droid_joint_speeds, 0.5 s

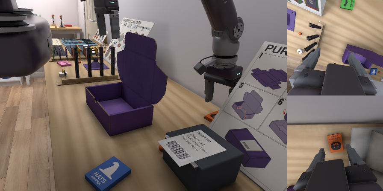R joints -1 77 -12 74 -3 34 -6, 615 -181 65, 15 -2 -99, 17 -98 5, 71. L joints -2 20 -5 140 -2 18 14, 361 183 227, 12 1 -99, 19 -98 2, 94. Torso joints 816. Base. Camera 136 -568 318, 42 81 -40, 90 -44 6

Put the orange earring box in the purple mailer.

[0.01, 0.25, 0.02, -0.27, 0.00, 0.02, 0.01, 0.25, 0.00, 0.00, 0.00, 0.01, 0.00, 0.00, 0.00, 0.00, 0.000, 0.000, 0.000, 0.000]
